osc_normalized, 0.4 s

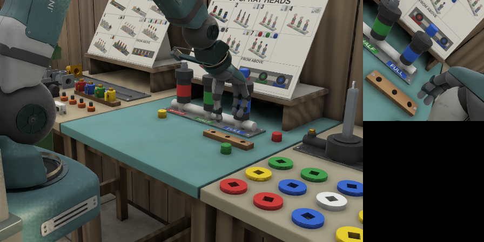R 557 -107 99, 1 0 -100, 97 -24 1, 46, tips 15 16 125, 24 78 125, 6 77 125. Base. Camera -337 -580 413, 78 53 -32, 57 -82 1

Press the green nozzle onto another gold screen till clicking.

[-0.039, -0.008, -0.294, 0.000, 0.000, 0.000, 0.04, 0.000, 0.000, 0.000, 0.000, 0.000, 0.000, 0.000, 0.000, 0.000, 0.000, 0.000, 0.000]
